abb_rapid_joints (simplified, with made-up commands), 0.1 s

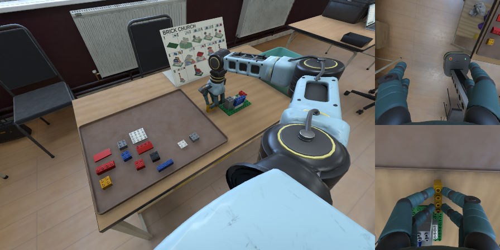R joints 76 84 -89 85 89 -78 10, 424 -533 50, 0 -1 -100, 99 -17 0, 9, tips 19 -11 130, 19 14 130, -19 14 130, -19 -12 130. L joints 142 71 -116 107 -67 108 -54, 397 338 315, 0 0 -100, 0 -100 0, 112, tips 19 66 131, 19 -66 131, -19 -66 131, -19 66 131. Torso joints 660. Head -44 50. Camera 108 -54 556, 46 -45 -77, -70 -72 0
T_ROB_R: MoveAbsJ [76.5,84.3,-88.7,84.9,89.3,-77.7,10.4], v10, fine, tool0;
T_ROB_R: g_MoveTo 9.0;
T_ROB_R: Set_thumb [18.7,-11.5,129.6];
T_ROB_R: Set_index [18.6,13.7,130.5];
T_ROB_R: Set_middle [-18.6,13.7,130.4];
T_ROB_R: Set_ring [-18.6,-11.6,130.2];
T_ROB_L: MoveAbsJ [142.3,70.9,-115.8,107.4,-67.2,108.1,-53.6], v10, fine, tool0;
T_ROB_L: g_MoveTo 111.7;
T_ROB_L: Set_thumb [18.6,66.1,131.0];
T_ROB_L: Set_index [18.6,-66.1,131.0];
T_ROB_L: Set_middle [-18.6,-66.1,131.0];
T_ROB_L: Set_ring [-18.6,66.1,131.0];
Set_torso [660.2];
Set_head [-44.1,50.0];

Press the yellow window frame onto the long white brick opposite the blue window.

T_ROB_R: MoveAbsJ [78.4,85.1,-86.7,85.9,89.2,-81.6,10.5], v100, fine, tool0;
T_ROB_R: g_MoveTo 0.0;
T_ROB_R: Set_thumb [18.7,15.7,112.3];
T_ROB_R: Set_index [18.6,-27.8,97.6];
T_ROB_R: Set_middle [-18.6,-27.8,98.6];
T_ROB_R: Set_ring [-18.6,28.6,97.6];
